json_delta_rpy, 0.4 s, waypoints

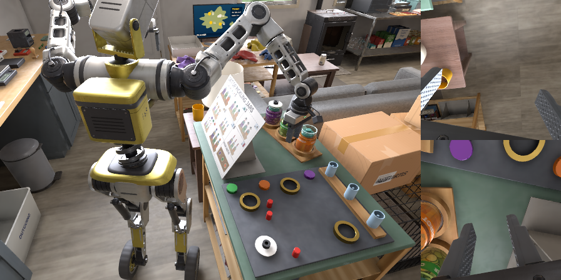R 129 -583 949, 1 0 -100, -70 71 -1, 37. L 477 86 1155, 0 0 -100, 0 100 0, 110. Base. Camera -659 -343 1530, 78 8 -62, 11 -99 1

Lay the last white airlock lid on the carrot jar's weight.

{"right": {"position": {"x": -140.7, "y": 31.3, "z": -26.5}, "rotation": {"roll": 0.0, "pitch": 0.5, "yaw": 0.0}}, "left": {"position": {"x": 0.1, "y": -0.1, "z": 0.2}}}
